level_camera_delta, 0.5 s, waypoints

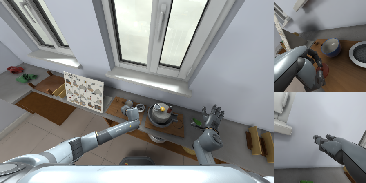R 456 593 267, 20 82 54, 71 -50 49, 47, tips 71 87 86, 34 146 93, 6 155 100, -22 148 93. L -86 734 368, -1 100 3, 65 3 -76, 2, tips 17 -32 107, 25 -55 109, 6 -45 64, -13 -42 57. Base. Head 0 50. Camera 783, 0 77 64, 100 0 0

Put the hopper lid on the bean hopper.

R500500500t500500500i500500500m500502497r500500500 L603343488501565500498t501496499i500504498m500500500r500501500 B500500500 E501500
